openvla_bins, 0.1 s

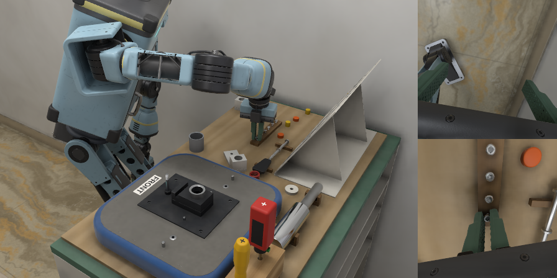R 161 -10 1443, 1 84 54, 94 17 -29, 9. L -320 201 2113, -3 79 61, 56 -49 67, 110. Base. Camera 1648, 0 -84 -54

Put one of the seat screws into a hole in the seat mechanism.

127 122 123 128 128 128 0 128 128 128 128 128 128 255 128 128 128
